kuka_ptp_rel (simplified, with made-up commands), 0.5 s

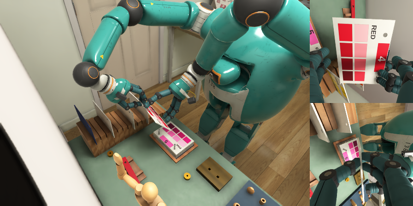R joints 113 43 -109 63 -32 102 43, 449 -141 992, -66 12 -74, -73 12 67, 0, tips 0 -8 144, 12 6 146, -12 6 146. L joints 143 10 -116 123 -128 70 149, 410 -84 960, 79 -13 -60, 59 -10 80, 120, tips 0 69 145, 12 -68 146, -12 -69 146. Torso joints 463. Base. Camera 728 307 1472, -45 -58 -68, -78 62 -1

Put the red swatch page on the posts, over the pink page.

R: PTP_REL {A1 0.03, A2 0.05, A3 0.00, A4 0.12, A5 0.00, A6 -0.06, A7 0.05}
L: PTP_REL {A1 -1.55, A2 -0.63, A3 -0.97, A4 -2.36, A5 -0.71, A6 -0.50, A7 -0.69}
L: GRIP(102.1)
L: SET_thumb({thumb_x 0.0, thumb_y -5.1, thumb_z 0.1})
L: SET_index({index_x 0.0, index_y 10.2, index_z 0.1})
L: SET_middle({middle_x 0.0, middle_y 9.7, middle_z 0.1})
